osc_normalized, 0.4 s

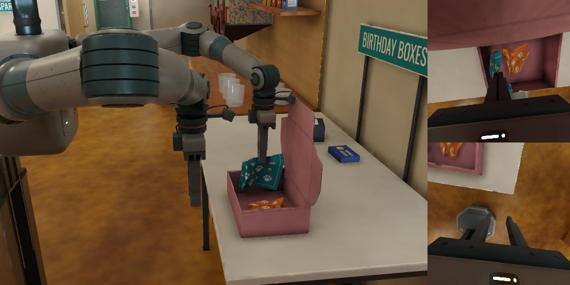R 452 -259 998, 0 0 -100, 0 -100 0, 44. L 684 49 949, -1 0 -100, 0 -100 0, 2. Base. Camera 408 -1147 1474, 10 93 -36, 99 -11 -1

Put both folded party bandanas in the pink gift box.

[0.000, -0.004, 0.002, 0.000, 0.000, 0.000, 0.31, -0.003, -0.301, -0.145, 0.000, 0.000, 0.000, 0.96, 0.000, 0.000, 0.000]
